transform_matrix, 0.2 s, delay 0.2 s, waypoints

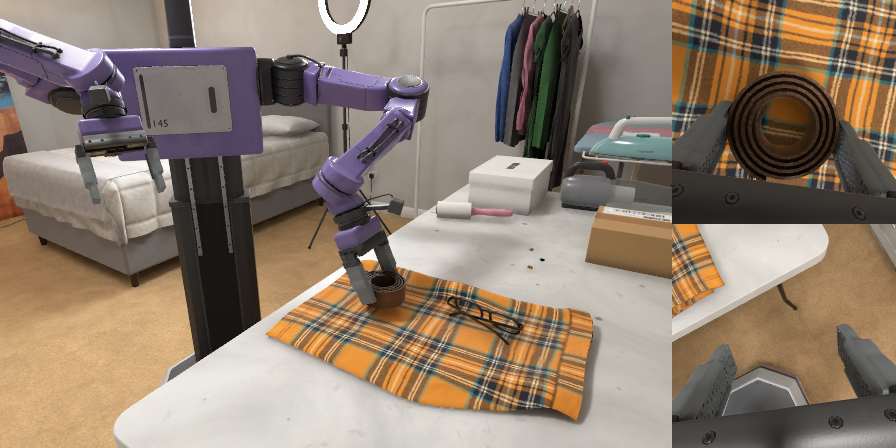R 429 -64 260, 43 23 -87, 46 -89 -1, 92. L 495 360 62, 29 31 -91, 73 -68 0, 89. Camera 1180 163 444, -93 16 -34, 18 98 -2
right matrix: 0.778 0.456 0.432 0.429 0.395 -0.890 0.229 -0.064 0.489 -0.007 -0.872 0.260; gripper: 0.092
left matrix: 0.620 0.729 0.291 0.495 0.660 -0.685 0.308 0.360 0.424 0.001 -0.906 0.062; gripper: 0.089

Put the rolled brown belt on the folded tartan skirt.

left matrix: 0.620 0.728 0.295 0.496 0.659 -0.686 0.308 0.359 0.426 0.004 -0.905 0.058; gripper: 0.085
